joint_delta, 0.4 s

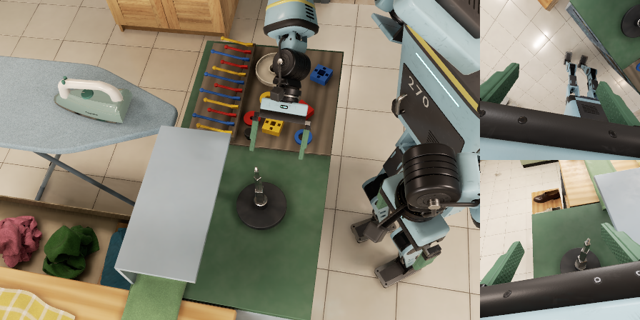R joints 135 35 -130 118 58 -14 -127, 485 -45 307, 50 66 -57, 83 -55 9, 110. L joints -12 145 39 83 140 -99 27, 402 312 519, 0 0 -100, 0 -100 0, 110. Torso joints 515. Base. Camera 698 519 1323, -10 -49 -87, -93 37 -10

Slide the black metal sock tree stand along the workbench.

R459490549510471369589460 L499500500499500500499500 B500500500
